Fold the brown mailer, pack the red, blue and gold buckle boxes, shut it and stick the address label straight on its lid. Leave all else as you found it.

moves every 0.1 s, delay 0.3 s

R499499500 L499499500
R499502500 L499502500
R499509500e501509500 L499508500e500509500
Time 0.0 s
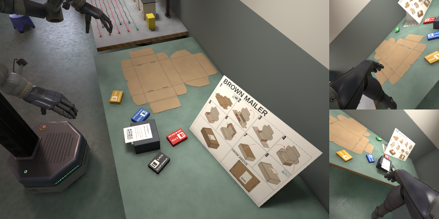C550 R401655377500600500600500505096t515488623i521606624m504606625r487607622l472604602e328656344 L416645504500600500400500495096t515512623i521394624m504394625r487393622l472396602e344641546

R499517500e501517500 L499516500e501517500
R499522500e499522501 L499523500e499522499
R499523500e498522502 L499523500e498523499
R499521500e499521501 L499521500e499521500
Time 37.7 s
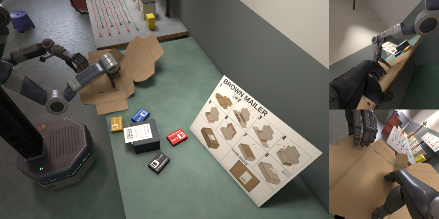C550 R427704478501600502479498598096t514488623i521604625m504603625r488605622l472603603e377682413 L383695487552581473428559537040t517481623i521427624m504423624r488425622l473423609e270693494

L526492508506491514500t497517503i501489502m500496502r500498500l500498500
L526495509505491513500t497507500m500498500
Rm501500501 L524497509505490513500t496500500
Rt500502500 L523500509504490513500t495495500
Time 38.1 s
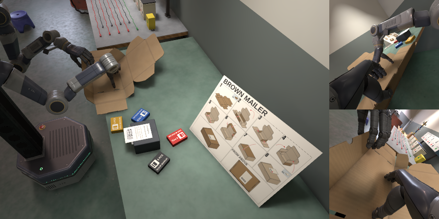C550 R428704477502600502479498598096t516491623i521604625m502606626r488605622l472603603e378682413 L393691490535593486414538533050t517489625i521424625m504424626r488423622l473421609e291699509

Rm503499502 L523503509503489512500t495491500
Rm503498502 L522506510503488512500t495488499
Rm504497502 L515506508503491508500t495487499
Rt499501500 Lt495486499
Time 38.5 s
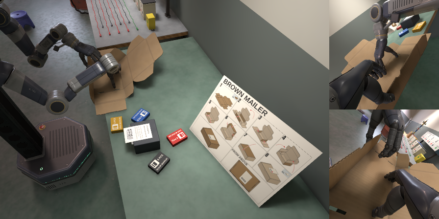C550 R428705477502600502480498598096t516492623i521604625m501607625r488605622l472603603e377682413 L402691493518598495404518521057t517494625i521423626m504422625r488423622l472420609e312696519

Rm505496502 Lt495487499
Rt499502501 L501499502500500500500t495487498
Rm505495502 Lt496487498
Rt498503501 Lt497488498
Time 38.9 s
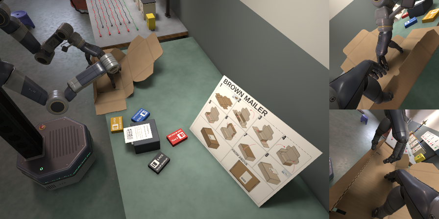C550 R428705477502600502480498598096t516492623i521604625m502607625r488605622l472603603e377682413 L405693495511599499401511513050t515488625i521423626m504422625r488423622l472420609e318694521

Rt498502500m505495501
Rm506494501 L500500501t498493499i500498500m500498500r500497500l500498500
L499501501500497503500t499494499
Rm506494502 L498501500500493507500t499495500i500497500m500498500r500497500l500497500
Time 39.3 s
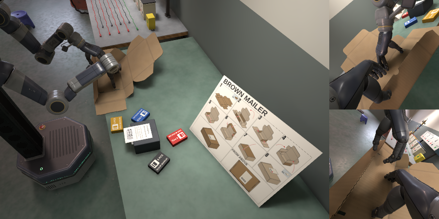C550 R428705478502600502481498598096t516492623i521604625m502606625r488605622l472603603e377682413 L405693495510599499401510513046t513483624i521423626m504422625r488423622l472420609e319694521

Rt497503500 L497502499500492508500t499498500i500497500m500497500r500497500l500497500
Rm504493503 L497503499500492508500t500499500m500498500r500498500l500498500
L497504499500491509500t501504500i500496500m500496500r500496500l500497500
Rt498503501 L497504500500491509500t502503500i500499500m500499500r500499500l500499500
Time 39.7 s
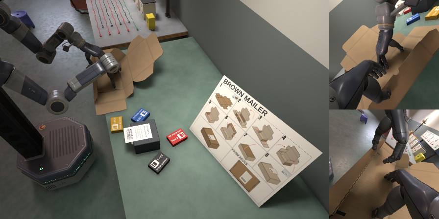C550 R428705478501600502480498598096t516491623i521604625m505606624r488605622l472603603e377682413 L404693495503600499400503505047t512482624i521420626m504420625r488419622l472417609e322693521

Rt498504501 L496505500498492508500t503507501i500495500m500495500r500495500l501498501
Rm501492503 L495506501495492506500i499498500m500498500r500498500l500498500
Rt498504501 L495507501493491504500t502508500i499494500m500494500r500494500l500495499
L495507502493491504500i500497500m500497500r500497500
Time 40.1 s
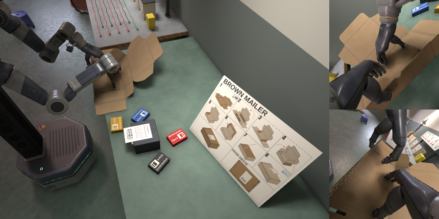C550 R428705478501600502480498598096t515491623i521604625m506606625r488605622l472603603e377682413 L402695494490599498401490492057t513489624i522417626m504416625r488416622l472414610e328690520

Rt498503501m500492503 L496507502493491504500t501508500i500494500m500494500r500494500l500493498
L496507502493491503500t501505500
Rt498503500 L496508501493492503500t500506500i500494500m500494500r500494500l499492497
Rm500492502 L496508502493492504500t500504500i500495500m500495500r500495500
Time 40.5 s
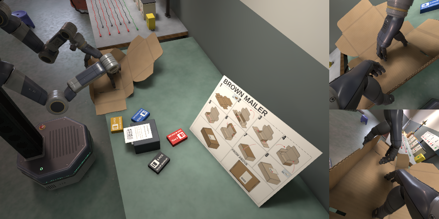C550 R428705478501600503480498598096t515491623i521604625m506605625r488605622l472603603e377682413 L400698494485598485404482480073t516499624i521411626m504411625r488410622l473411609e326691519

L498508501495495506500t500505500i500495500m500494500r500495500l499494497
Rm500492502 L499508500497498507500
L500506500499500505500t499499500l500497499
L499507500t499497501r500498500
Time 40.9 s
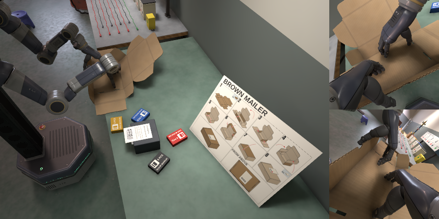C550 R428705478501600503480498598096t515491623i521604625m505605625r488605622l472603603e377682413 L398700494481595474408474472089t516508624i521404626m503404625r487404622l472404607e324692518

Rt500503501 Lt499496501
Rt500504501 Lt500495501m500496501r499497500
Rm500491502 Lt500494501
Rt500504501 Lt500494501
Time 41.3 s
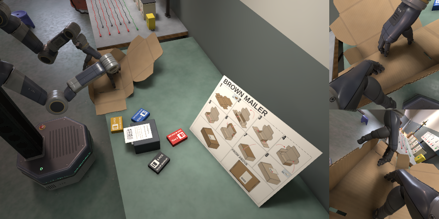C550 R428705478501600503479498598096t514491623i521604625m504605625r488605622l472603603e377682413 L398700494479594474408471472091t515509624i521403626m504404625r488403622l472402606e325692519

Lm500496501r499497499
Rt501503501 Lt499496501m500495501r498496499
Lt499496501
L499508500
Rm501492503 L500509500m500494501
Rt502503501 L502509500
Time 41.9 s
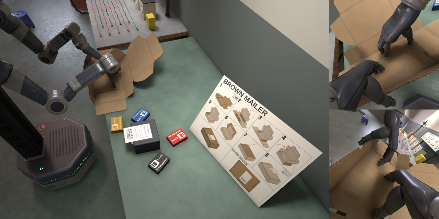C550 R428705478501600503479498598096t514491623i521604625m504605625r488605622l472603603e377682413 L398700494479594474408472472086t515505624i521403626m504404625r487401621l472402605e325692519

L504509501r500498500
L505509501m499492500e501498504
R498509498t502501500i500501500m501493503r500501500l500501499 L505509501m499490500r500497500e501499504
R498496498m501494503 Lm499488500
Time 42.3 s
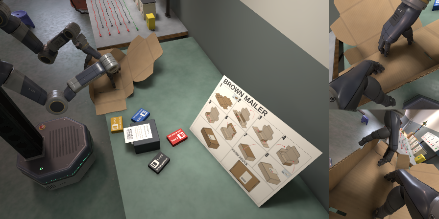C550 R428705478502600503479498598096t514491623i521604625m504605625r488605622l472603603e377682413 L398700495479594474408472472085t515504625i521403626m504406626r487402621l472402605e326691519

R499486496495502502500t502502500i500499500m502491502r500499500l500499500 Lm499486499r500494500
R501484488497509504500t500499501m501495500r500498500l500501499 Lm499485499r501492500
R501489479499514506500t499500501i500498500m500501498r500496500l499500500 Lm499484499r501491500
R500494475500516507500m499504498r500497500 Lt500497500m499484499r501490499
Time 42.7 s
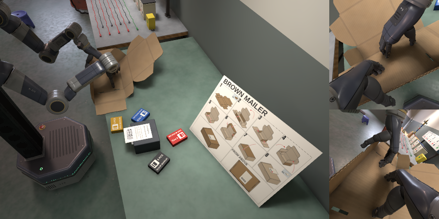C550 R427702477500600500480500598093t516493623i521603625m505599628r487606622l473601604e378681413 L400701495478594474409471471084t515504625i521403626m504408625r487406622l472402605e327691520

R501495475500517507500t499504500i501500499m499501498r500495500l499500500 Lm499484499r501489499
R502494476501517507500i501502499
R501495476501517507500t500504500m500496500r500495500l500499501 Lt500499500m499486499r500491499
R501495476500516507500i500504498m500497500
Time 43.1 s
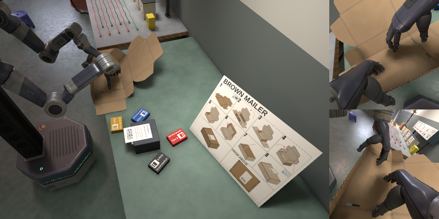C550 R427698466490599501504500600090t515493625i521596627m504600626r488601622l472598606e375684410 L400700495479594475409472471084t515502625i521403626m504403625r488403622l472402605e327691520

R501494476500516507500t500505500i500498498m500495500r500495500l500498501 Lt500501500r499495499
R501494476500516507500t500508501i500504499m500499500r500498500l500499500 Lm500491501
R502496477501516507500t500501500i500507498m500499500l500501500 Lt500501500m500492501r499497499
R508498482502516507500t500501500i500500499m500498500r500498500l500498501 Lm500493501r499498499
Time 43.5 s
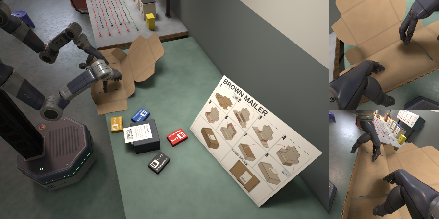C550 R427695456480598506529500596083t515498625i521595627m504595625r488596622l472596606e372686406 L400700495480595475408473471087t515502624i521403626m504398624r488398622l472402605e327691520

R513499486503515507500t500501499i500493499m500496500r500497500 Lm500494501r499501500
R515500488504514507500t500508501i500497501m500498500r500498500 Lr499503500
R515500488504514507500t500499500i500503500l500499500 Lt500500501m499494501r500505501
R515500488504514508500t500500499i500498500m500498500r500498500l500498501 Lm499495501
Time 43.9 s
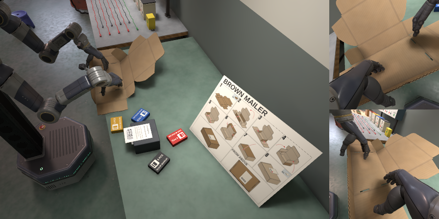C550 R430694447472595515552502586077t515502625i521595626m504593625r488593622l472594608e371687404 L400700495480595475408473471088t515504624i521403626m504399625r487396621l472402605e327691520

R514501487504514508500t500500499i500492499m500497500r500497500l500498501 Lm499495502
R514501487503514507500t500509500i500498500m500496500r500498500l500499500 Lt500496501m500499501r500505500l500502501
R514500488503515507500t500502500i500503499m500499500l500498501 Lt501486502i500506501m500504501r500505500l500504502
R514500488504515507500t500501500i500501500r500498500 L497510499t501475502i500511502m500508501
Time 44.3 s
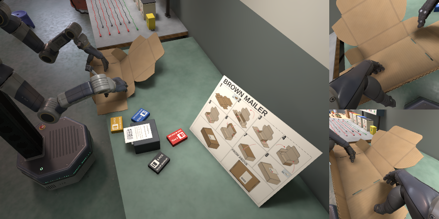C550 R437694442465589528569504572072t515504624i521592626m504590625r488591622l472592608e372686403 L401700495480595474408473471091t515507625i521403626m504399625r487401622l472402605e327691520

R514501488504514507500t500509500i500493500m500497500r500497500l500499500 Lt501470501i500514501m500509501
R514500487504514507500t500499500i500496500m500497500 Lt500481500i500508500m500507501
R513500488504515507500t500499500i500497500m500497500r500498500l500499500 Lt500496499i500502499m499507501r500503500l500502501
R513501490503515507500i500497500 Lt499505499i500497499m499506501r500505500l500504501
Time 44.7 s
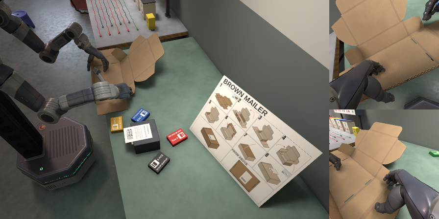C550 R443694437463583541583509556066t515509624i521591626m504588625r488588622l472589609e373685403 L401701495480595474408473471064t516486627i521413627m505402624r487406622l472405607e327691520

R515503495503513507500 Lt499508499m499506501r500507500l501505502
R522508505502508504500 Li500499499m499507501r500508500l500506501
R524511518501504501500 Lt500504499m499507502r500506500
R510510533 Lt500503499l500503500
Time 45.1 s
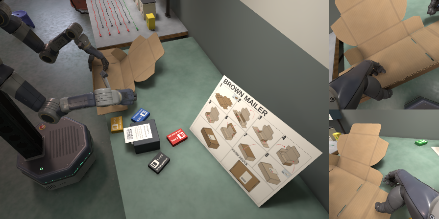C550 R450694433465576554591516537063t515508624i521586626m504586625r488587622l472588609e375684402 L401701495480595474408473472061t515486626i521414626m505405623r488410621l472409609e327691520

R492504537 Lr500502500l500502500
R477493520499500497500 Lm500505502r500502500l500502500
R469485503498499494500 Lr500502500
R468483501497499491500
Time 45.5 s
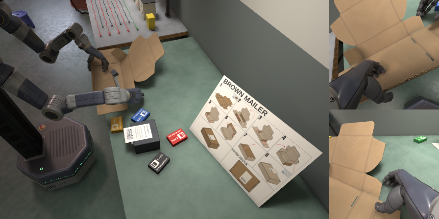C550 R455698445465575556592517534062t515508624i521585626m504586625r488587622l472588609e376683406 L401701495479594474408472472065t515492625i521414625m505408624r488416621l472414609e326691520

R470485507496498490500 Lm499502501
R476488514493496488500 Lt501500500
R483491520491496487500i501499499 Lt500501500
R488494523490496487500
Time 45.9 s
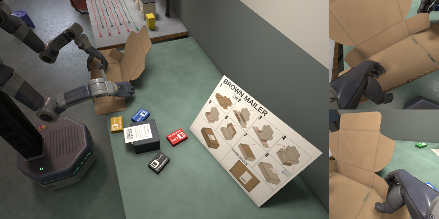C550 R442692446475582552594507534063t515508624i520586626m504586625r488587622l472588609e365690407 L401701495479594474408472472065t515492624i521414625m505411624r488418621l472416609e326691520

R492496523490495488500
R496499525489494488500 Lt500499500
R499503526489495488500
R501508525490495488500i501501501
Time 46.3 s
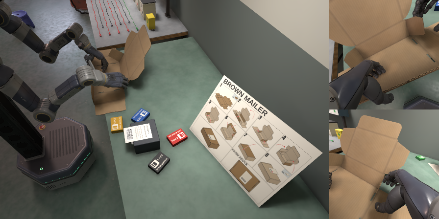C550 R437689455489592538591494540062t515508624i521585625m504586625r488587622l472588609e361692409 L401701495479594474408472472066t515494624i521414625m504411624r488418621l472416609e326691520

R503513524491495487500
R506519523493495488500
R507520519494495490500i501501500
R505512510497497494500i500501500
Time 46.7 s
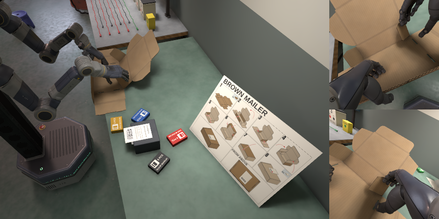C550 R438693465505597522586484549062t515508624i521585625m504586625r488587622l472588609e359693411 L401701495479594474408472472066t515494624i521414625m504411624r488418621l472416609e326691520

R499497502
R494473494i499500500
R488456489500501500500e516493498
R479458483499503501500
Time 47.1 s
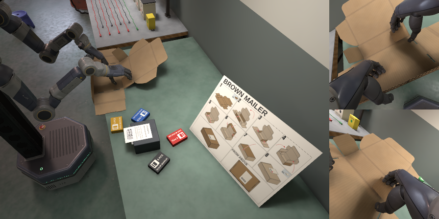C550 R441698470514598517582479554062t515508624i522586626m504585625r488587622l472588609e357694412 L401701495479594474408472472066t515494624i521414625m504412624r488418621l472416609e326691520

R470470476499505503500i500499500r500499500l500499500
R463486471499507504500
R458498468499508504500t500501500
R456503466499509505500
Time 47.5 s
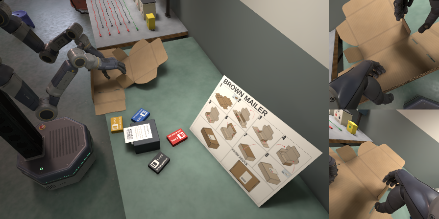C550 R432681463513598516584480550062t515508624i521586626m504585625r488586622l472588609e360692411 L401701495479594474408472472066t515494624i521414625m504412624r488418621l472416609e326691520

R456503466498510505500m500499500
R457503466498510505500
R457504467498509505500
R458508467498508505500
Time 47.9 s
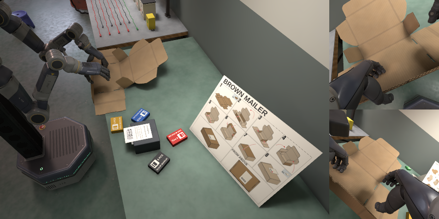C550 R413681448510599513591486538061t515509624i521585626m504585625r488586622l472587609e347697409 L401701495479594474408472472066t515494624i521414625m504412624r488418621l472416609e326691520

R464517470499507504500
R480533480
R498540491500501501500
R518526502502500501500
